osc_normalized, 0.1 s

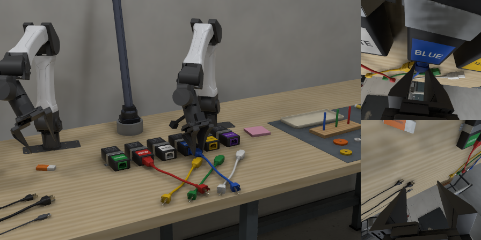R 332 -342 122, 47 36 -80, -18 93 32, 75. L 334 154 29, 49 11 -86, -18 98 3, 26. Camera 1884 -395 719, -90 29 -33, 31 95 -1

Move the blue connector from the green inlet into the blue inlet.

[0.000, 0.000, 0.000, 0.000, 0.000, 0.000, -1.00, 0.000, 0.000, 0.000, 0.000, 0.000, 0.000, 0.57]
